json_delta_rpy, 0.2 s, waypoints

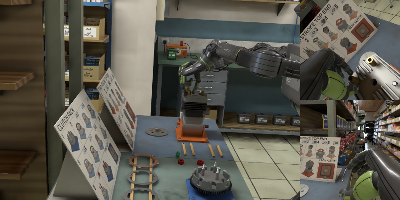R 539 -321 215, 48 62 -62, 86 -17 49, 47, tips 15 16 124, 21 78 126, 4 78 126, -13 78 122, -28 80 109. L 559 24 223, -1 0 -100, -97 23 1, 10, tips 15 -29 124, 15 -65 125, 6 -43 74, -10 -40 66, -21 -39 60. Base. Camera 733 1591 611, 0 -96 -27, -100 -1 5

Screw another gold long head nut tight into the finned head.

{"right": {"position": {"x": 0.1, "y": -0.2, "z": -0.1}, "rotation": {"roll": -0.1, "pitch": 0.0, "yaw": 0.0}, "thumb": {"thumb_x": 0.0, "thumb_y": 0.1, "thumb_z": 0.0}, "index": {"index_x": 0.0, "index_y": -0.2, "index_z": 0.0}, "middle": {"middle_x": 0.0, "middle_y": -0.2, "middle_z": 0.0}, "ring": {"ring_x": 0.0, "ring_y": 0.1, "ring_z": 0.0}, "little": {"little_x": 0.0, "little_y": 0.2, "little_z": 0.0}}, "left": {"position": {"x": 0.4, "y": -0.3, "z": 0.9}, "rotation": {"roll": 0.1, "pitch": 0.0, "yaw": 14.5}, "grip": 0.04, "thumb": {"thumb_x": 0.0, "thumb_y": -5.0, "thumb_z": 0.0}, "index": {"index_x": 1.0, "index_y": 4.0, "index_z": 0.0}, "middle": {"middle_x": -0.1, "middle_y": -0.1, "middle_z": 0.2}, "ring": {"ring_x": -0.1, "ring_y": 0.0, "ring_z": 0.0}, "little": {"little_x": 0.6, "little_y": 0.0, "little_z": -0.8}}}
